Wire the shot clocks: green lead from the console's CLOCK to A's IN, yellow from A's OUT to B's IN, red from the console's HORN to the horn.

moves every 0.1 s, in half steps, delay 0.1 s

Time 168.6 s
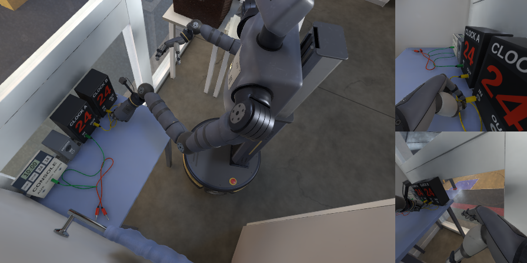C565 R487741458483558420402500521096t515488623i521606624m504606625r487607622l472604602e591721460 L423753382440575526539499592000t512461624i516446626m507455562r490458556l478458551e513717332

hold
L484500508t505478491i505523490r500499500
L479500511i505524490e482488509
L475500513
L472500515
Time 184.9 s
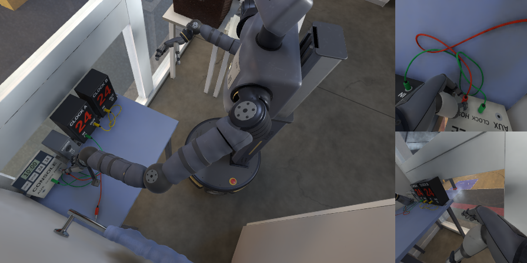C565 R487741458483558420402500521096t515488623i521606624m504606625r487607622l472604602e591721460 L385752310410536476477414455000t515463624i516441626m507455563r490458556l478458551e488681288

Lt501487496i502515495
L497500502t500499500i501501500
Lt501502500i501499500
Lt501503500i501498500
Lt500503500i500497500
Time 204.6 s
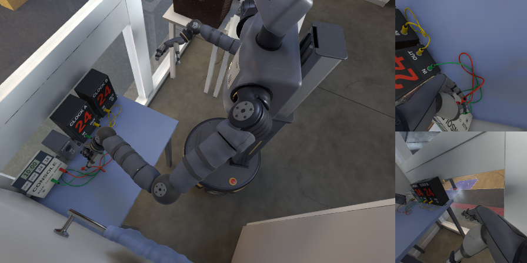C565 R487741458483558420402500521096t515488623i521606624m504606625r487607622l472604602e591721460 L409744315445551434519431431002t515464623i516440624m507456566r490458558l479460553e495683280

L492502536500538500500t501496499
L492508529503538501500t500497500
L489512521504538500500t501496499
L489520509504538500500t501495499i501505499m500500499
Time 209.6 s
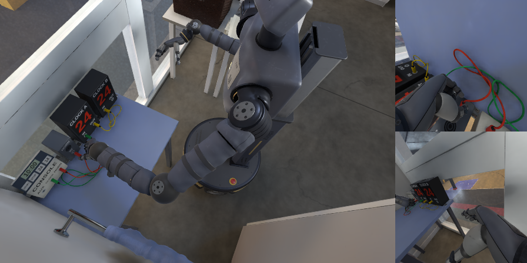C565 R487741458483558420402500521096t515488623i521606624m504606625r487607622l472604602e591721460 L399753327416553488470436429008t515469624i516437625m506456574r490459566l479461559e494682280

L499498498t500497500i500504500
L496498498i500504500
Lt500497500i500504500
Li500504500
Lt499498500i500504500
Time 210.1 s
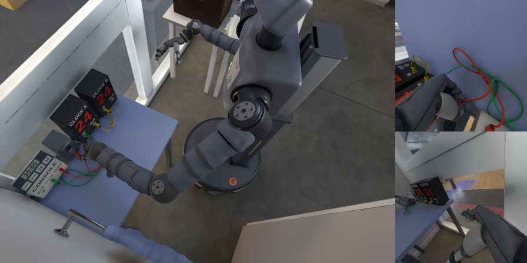C565 R487741458483558420402500521096t515488623i521606624m504606625r487607622l472604602e591721460 L399753327416553487470436429002t515466624i516442625m506456574r490460566l479461560e493682280

Lt500498500i501505500
Lt500497501i501505500
Li500499500
L497500502t500496500i500499499
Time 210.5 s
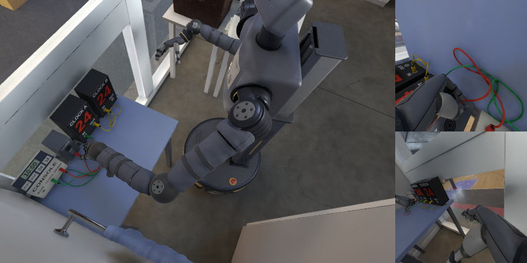C565 R487741458483558420402500521096t515488623i521606624m504606625r487607622l472604602e591721460 L399753327416553488470436429000t515464624i516445626m506456574r490460566l479461560e493682280

L490500504i501506499
L490498506t501492497i502512497m500500498r500499498l500500498
L490498506t501487495i503518494m500500497r500500497
Lt501484494i503519493m500500497r500500497l501500497
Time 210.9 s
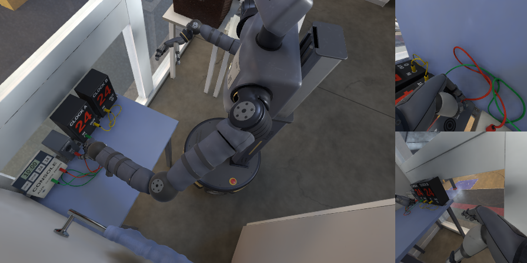C565 R487741458483558420402500521096t515488623i521606624m504606625r487607622l472604602e591721460 L398753328416553487470436429000t516463625i517445626m506456574r490460566l479461559e493682282

Lt500481494i502517493m500500497r500500497
Lm500500497r500500497l501499498
Lm500500497r500500497l500500498
L491496501t501478493i503519492m500500497r500500497l500500498
L488496503t501476492i503520491m500500497l500500498
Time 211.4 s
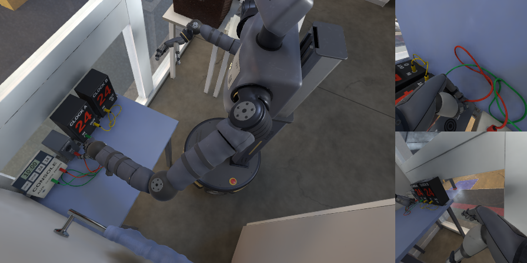C565 R487741458483558420402500521096t515488623i521606624m504606625r487607622l472604602e591721460 L398753328416553487470436429000t516465625i517450625m506456568r490460560l479460555e492682282

L483498506501500502500t501475491i503521491m500500497r500499497l500499498
L479496508m500500497l500499498
L477494512m500500497l500499498
L476496510i503522490m500499498r500499499l500499498
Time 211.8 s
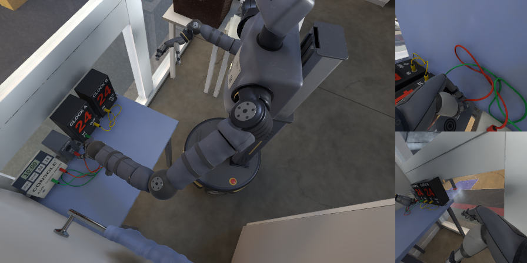C565 R487741458483558420402500521096t515488623i521606624m504606625r487607622l472604602e591721460 L398753328417554487470436429000t517464625i518449626m506456565r490459557l478459553e492682283

L473496510
R498502501 L479496508
L488494503r499499499
L497496499
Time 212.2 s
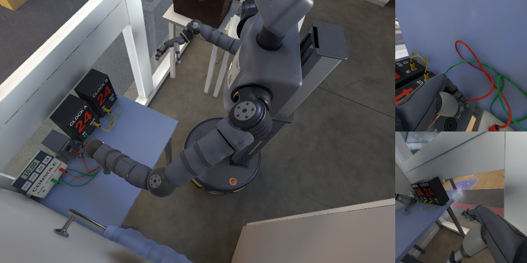C565 R487741458483558420402500521096t515488623i521606624m504606625r487607622l472604602e591721460 L396753330416553487470436429000t517464625i517449626m506455563r490458557l478458551e491683285

L505498497
L505498497
hold
hold
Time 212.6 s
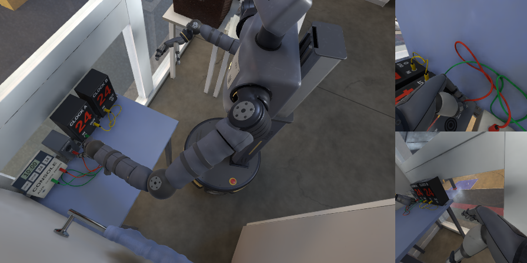C565 R487741458483558420402500521096t515488623i521606624m504606625r487607622l472604602e591721460 L396753329416553488470436429000t515463625i517448626m506455563r490458556l478458551e492683283

L503498498
R499500498 Lt502477491i504521490r500499500
Lt501487495i502511495m500500502r500500502l500501501
R500498500 Lt500506499i499488501m500501507r500501503l500501503
R503498501 L503498501t500520500i498478500m500500508r500502508l501503506
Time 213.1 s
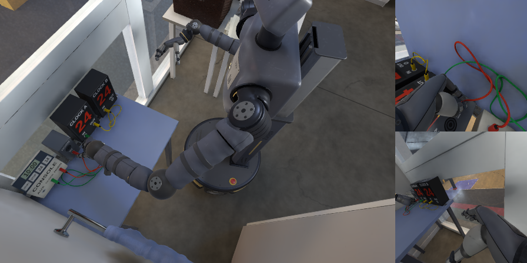C565 R486741458483558420402500521096t515488623i521606624m504606625r487607622l472604602e591721460 L396753329416553488471436429000t514463625i516446626m506456566r490458558l478459552e492683283

Lt500524500i499478500m500501508r500501505l501502507
R501500502 Lt500517500i499482499m500500505
Lt501506499i500492499r500500502
Lr500500502
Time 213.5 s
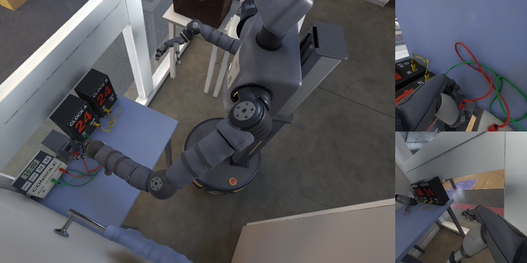C565 R487741458483558420402500521096t515488623i521606624m504606625r487607622l472604602e591721460 L397753329416553488471436429030t515485625i515423625m506456573r490459563l479461559e492683283

Lr500500502
Lr500500502
hold
Lr500501501
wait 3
L504496500
L510492501
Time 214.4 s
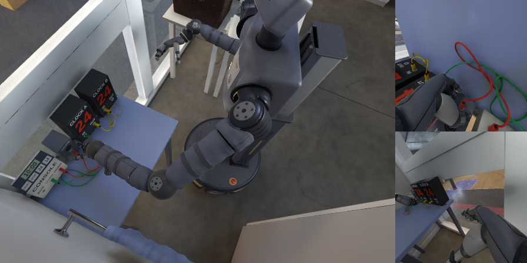C565 R487741458483558420402500521096t515488623i521606624m504606625r487607622l472604602e591721460 L396753329416553488471436429031t515484624i515422625m506456574r490460566l479461559e492683283

L519484500
L531476497
L545466489
L555460482
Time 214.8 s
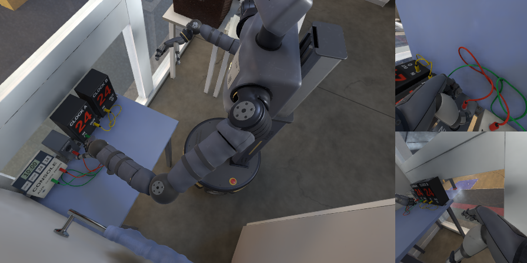C565 R487741458483558420402500521096t515488623i521606624m504606625r487607622l472604602e591721460 L401749329416553488471436429031t515484624i515422625m506456574r490460566l479461559e494681279

L567454475
L573452469
L575452465
L573454466
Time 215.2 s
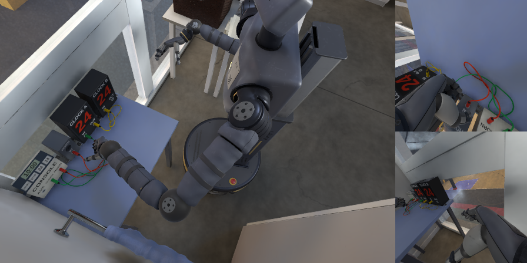C565 R487741458483558420402500521096t515488623i521606624m504606625r487607622l472604602e591721460 L414740324416552488471436429031t515484624i515422625m506456574r490460566l479461559e503675265

L564460470
L549466477
L534478483
L521488489
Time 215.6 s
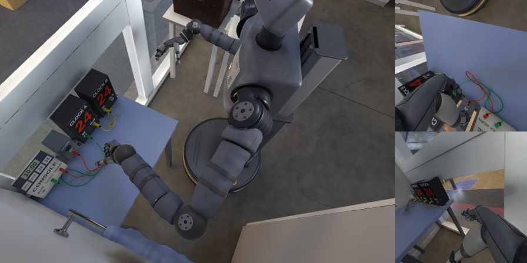C565 R487741458483558420402500521096t515488623i521606624m504606625r487607622l472604602e591721460 L428731317416552488471436429031t515484624i515422625m506456574r490460566l479461559e514668254

L508494495
L502498499
hold
hold
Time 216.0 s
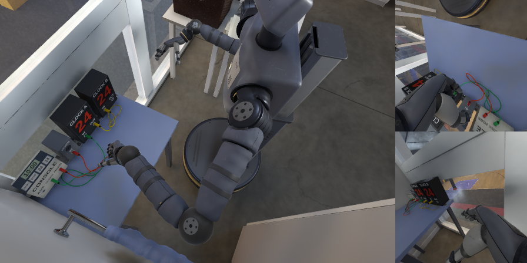C565 R487741458483558420402500521096t515488623i521606624m504606625r487607622l472604602e591721460 L431729316416552488471436429031t515484624i515422625m506456574r490460566l479461559e516666252

hold
hold
hold
hold
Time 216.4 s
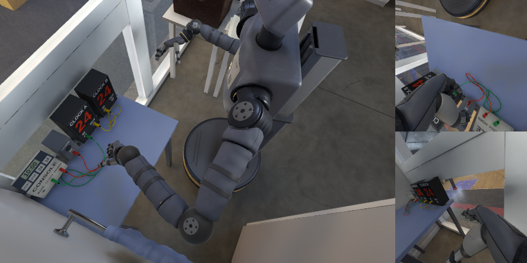C565 R487741458483558420402500521096t515488623i521606624m504606625r487607622l472604602e591721460 L431729316416553488471436429031t515484624i515422625m506456574r490460566l479461559e516666253

hold
hold
hold
hold
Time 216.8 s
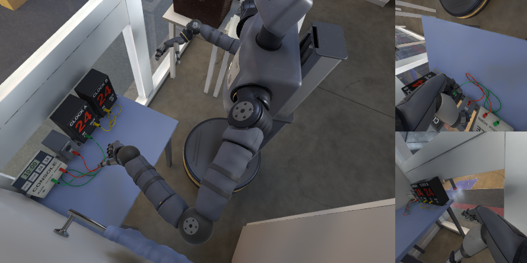C565 R487741458483558420402500521096t515488623i521606624m504606625r487607622l472604602e591721460 L431729316416553488471436429031t515484624i515422625m506456574r490460566l479461559e516666253

done
